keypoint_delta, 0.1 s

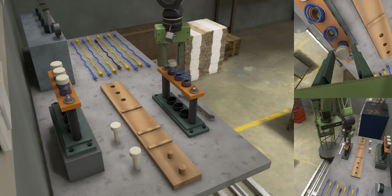R 70 420 884, 0 100 0, -100 0 -9, 42. Base. Camera 600, -2 53 85, 100 4 0

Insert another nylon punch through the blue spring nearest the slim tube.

R500482500505500500495500500 B500500500
